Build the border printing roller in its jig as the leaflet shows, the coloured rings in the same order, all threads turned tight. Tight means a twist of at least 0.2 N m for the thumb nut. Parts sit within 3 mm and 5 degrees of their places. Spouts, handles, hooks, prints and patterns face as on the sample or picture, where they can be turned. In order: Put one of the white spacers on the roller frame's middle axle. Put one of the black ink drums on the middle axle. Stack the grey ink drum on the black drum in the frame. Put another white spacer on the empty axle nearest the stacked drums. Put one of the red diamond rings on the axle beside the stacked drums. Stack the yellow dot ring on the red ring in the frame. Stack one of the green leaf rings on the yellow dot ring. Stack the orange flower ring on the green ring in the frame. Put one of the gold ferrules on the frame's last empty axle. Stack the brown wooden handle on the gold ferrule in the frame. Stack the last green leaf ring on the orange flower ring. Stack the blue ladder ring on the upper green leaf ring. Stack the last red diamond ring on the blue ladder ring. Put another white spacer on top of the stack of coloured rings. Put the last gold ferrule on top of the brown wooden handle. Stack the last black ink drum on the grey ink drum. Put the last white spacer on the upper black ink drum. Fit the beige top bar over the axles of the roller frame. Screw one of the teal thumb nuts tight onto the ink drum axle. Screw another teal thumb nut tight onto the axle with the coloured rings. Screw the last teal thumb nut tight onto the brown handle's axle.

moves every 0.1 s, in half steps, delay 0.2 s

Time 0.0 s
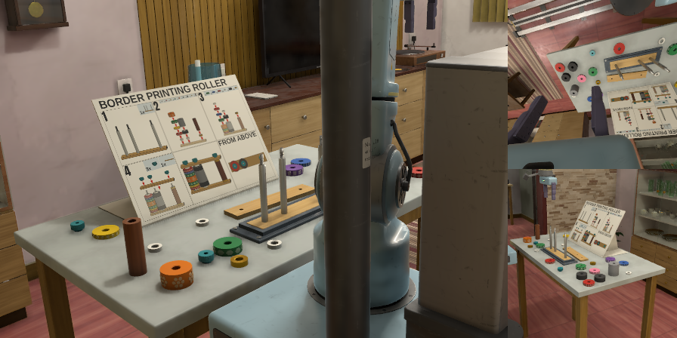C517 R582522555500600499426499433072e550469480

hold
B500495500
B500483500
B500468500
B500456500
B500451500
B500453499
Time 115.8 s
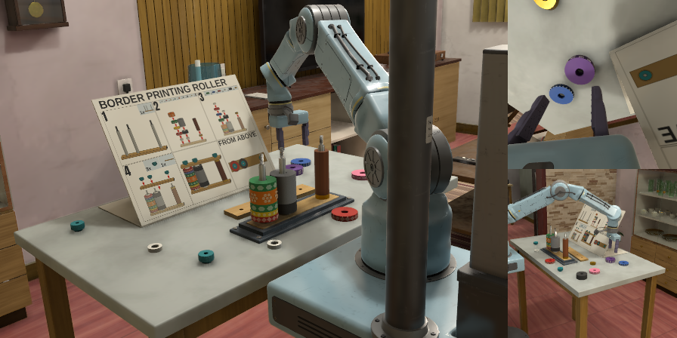C517 R519604634501600497410500456069e538522562

R516516548
R507512531
R504508518
R503506512
hold
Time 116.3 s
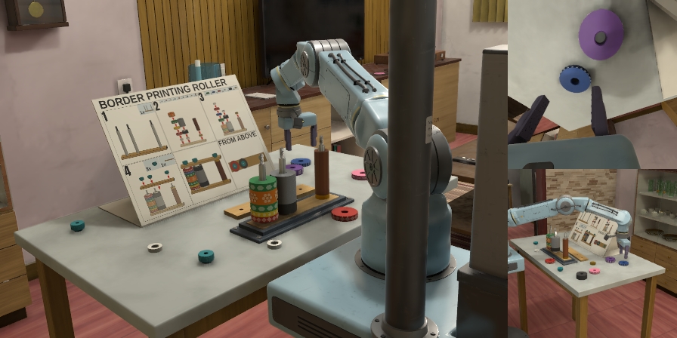C517 R523608646500600499408500461069e540538569

hold
hold
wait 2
R500516502500500500497
R500534502
R500542500
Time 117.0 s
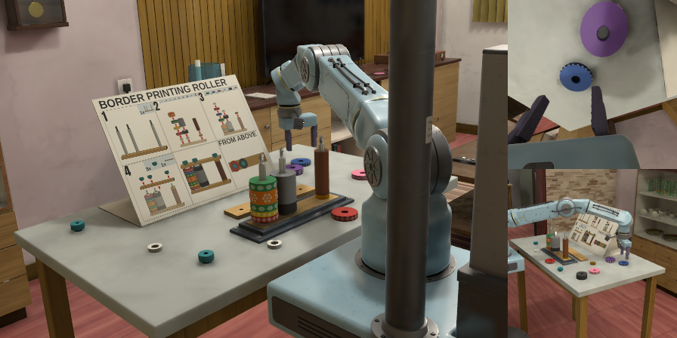C517 R524608647500600499408500461069e540540570

R500538498
R500534500
R500526500
R500512500
hold
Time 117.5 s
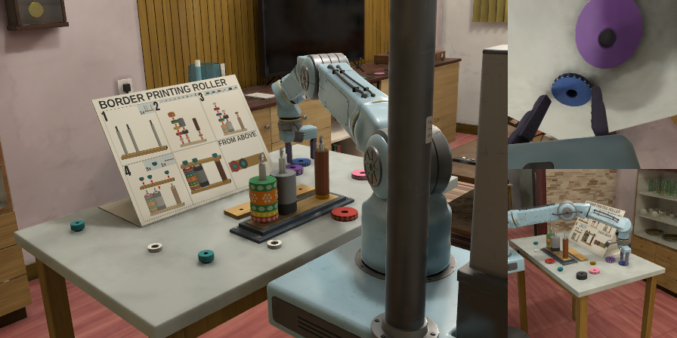C517 R523619647500600499408500461066e540545571

hold
hold
R500500500500500500486
hold
hold
hold
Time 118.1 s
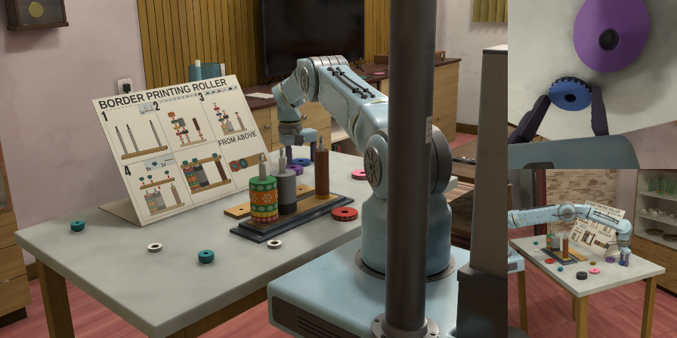C517 R524620647500600499408500461060e540545571

hold
R500500500500500500496
hold
hold
R494482499
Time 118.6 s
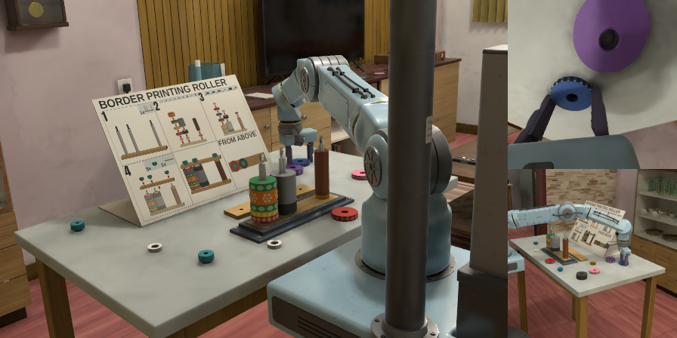C517 R524620647500600499408500461055e540545571

R487464493
R485452472
R485448450
R484446432
R485448420
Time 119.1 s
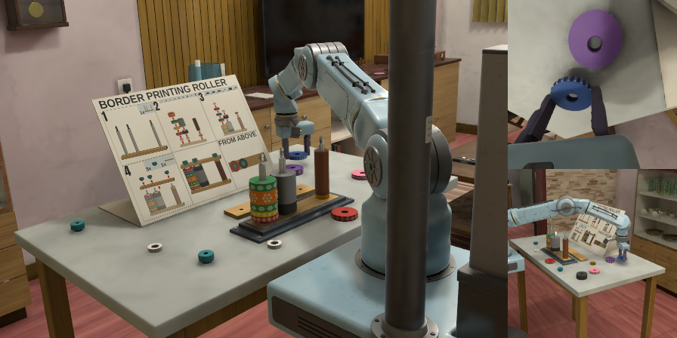C517 R520610641500600499408500461055e539532567

R486450412500502500500
R485454408500504500500
R483458408498508500500
R481458406498516500500e498422436
R479460406500524500500
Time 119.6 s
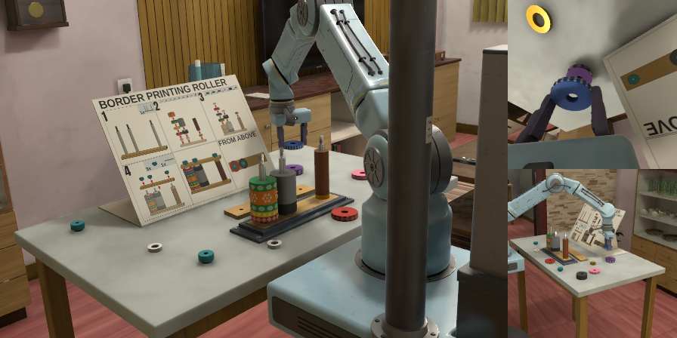C517 R516597618500600500407500464055e537504551

R477462407500526500500
R475462407498528500500
R475462407498530500500
R475464405500532500500
R475466405500532500500
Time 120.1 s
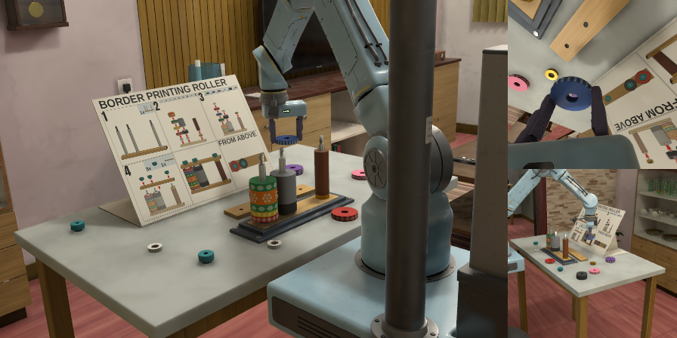C517 R510586592500600500401500489055e535486531

R475466407498532500500
R475466405498532500500
R475468405498530500500
R477468405498528500500
R478472410498526500500
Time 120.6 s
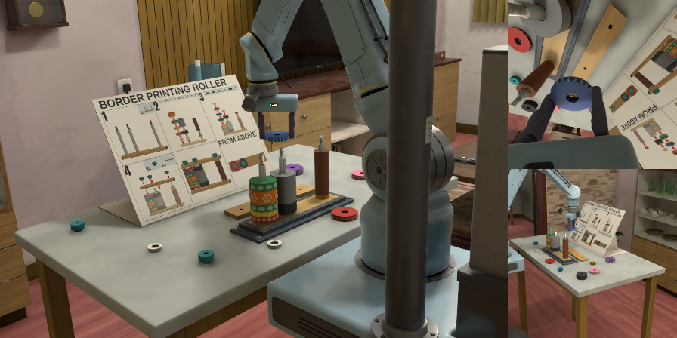C517 R503577565500600500402500520055e535474509

R480474416498522500500
R484482434500516500500
R490490453500510500500
R495498471
R498504484498502500500
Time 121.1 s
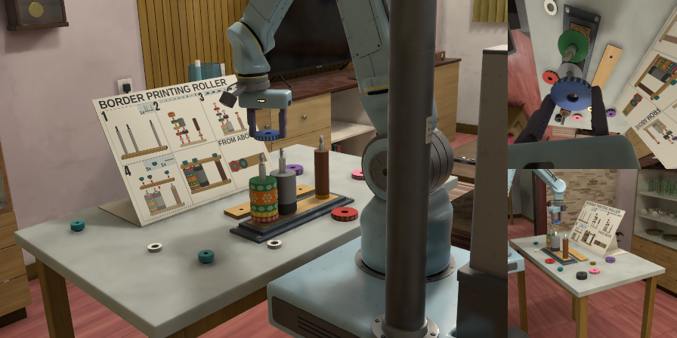C517 R499571545500600500407500537055e539469495

R501504492
hold
hold
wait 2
R491504487
R482510476
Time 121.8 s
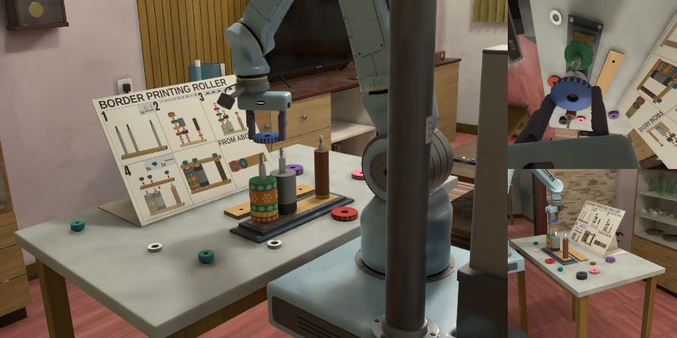C517 R499571543500600499408500538055e539469494

R484522476
R488532483
R493534491
R498532496
R500532498
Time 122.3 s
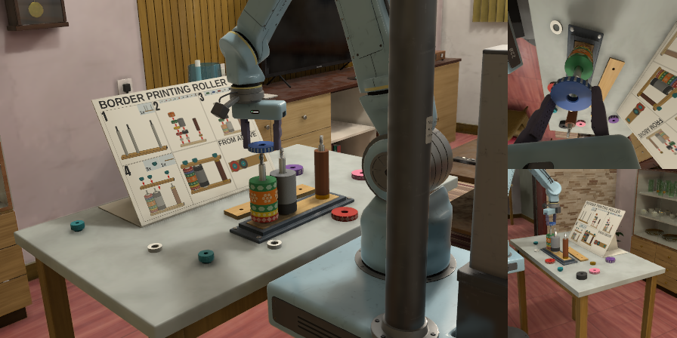C517 R495577538500600499408500538055e536470495

R500532500
R500538500
R500540500
R500534500
R500524500
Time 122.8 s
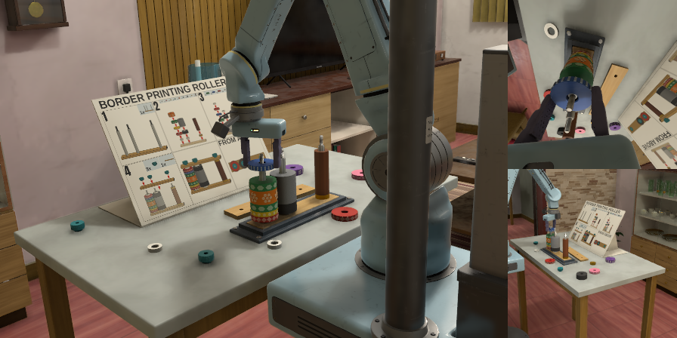C517 R495587537500600499407500538055e530473500

R500512502
hold
hold
R500500500502500500514
hold
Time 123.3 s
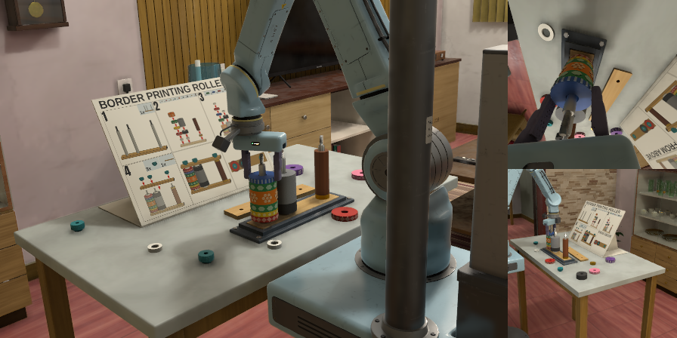C517 R495591537500600499408501538055e528474502

R500500500500500500500
hold
hold
hold
R494498503
R489494507
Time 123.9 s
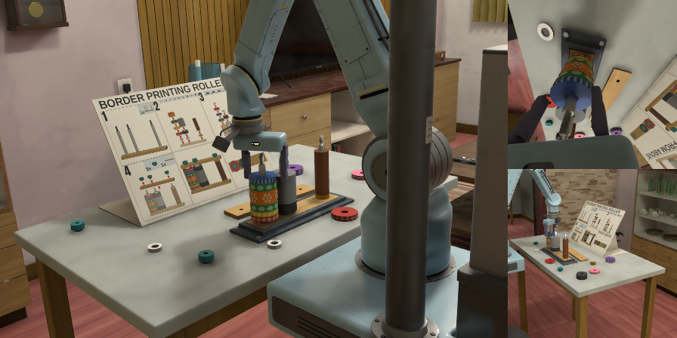C517 R495591537500600500408500538069e528474502

R495480514
R508464519498502500500
R529448531492512503500
R547444537483522508500
R561450536479528512500
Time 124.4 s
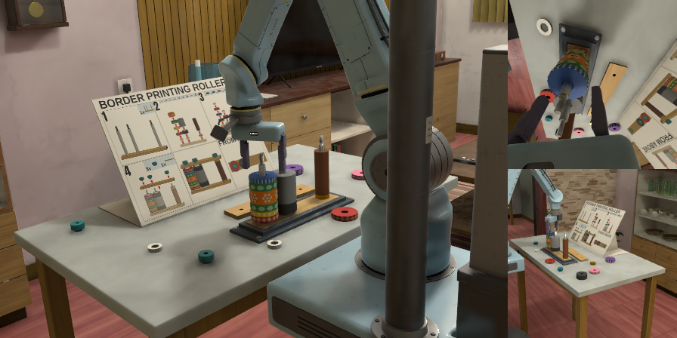C517 R497584542499600497409501542069e532472501

R569464531477530514500
R574478525476532516500
R574486521478534518500
R571496517480534520500
R569508513480532520500
